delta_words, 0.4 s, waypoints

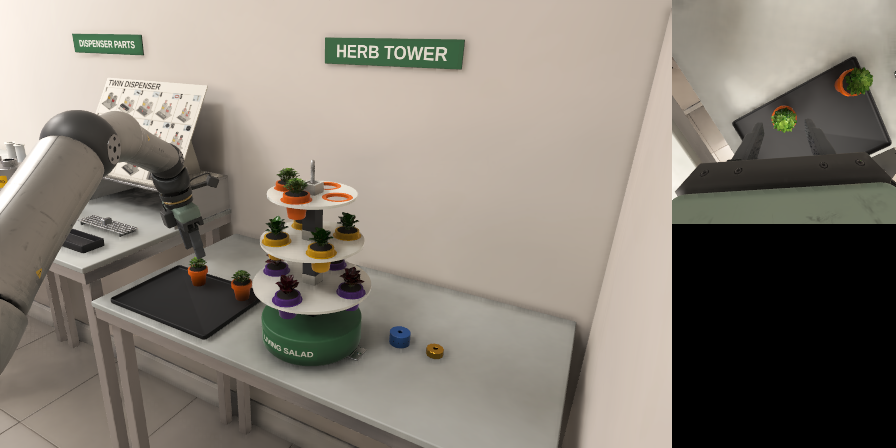R -328 458 1031, 16 98 13, 61 0 -79, 58. Base. Camera 560, 1 35 94, 100 -2 0

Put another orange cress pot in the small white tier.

R right 5 down 50 away 3 tipaway 0 B500500500
